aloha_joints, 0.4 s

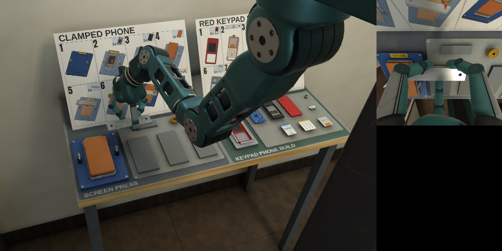R joints 13 22 78 30 -73 128, 560 -53 60, 3 -1 -100, -80 -60 -2, 40, tips 0 -24 151, 22 13 151, -31 18 152. Torso joints 776. Base. Camera -151 439 818, 51 -54 -67, -68 -73 7
[0.218, 0.391, 1.367, 0.531, -1.270, 2.235, 0.27, 0.000, -0.024, 0.151, 0.022, 0.013, 0.151, -0.031, 0.018, 0.152, 0.776, 0.000, 0.000, 0.000]

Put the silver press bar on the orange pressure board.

[0.010, 0.331, 1.477, 0.421, -1.244, 2.462, 0.17, 0.000, -0.020, 0.149, 0.016, 0.013, 0.149, -0.017, 0.010, 0.148, 0.776, 0.000, 0.000, 0.000]
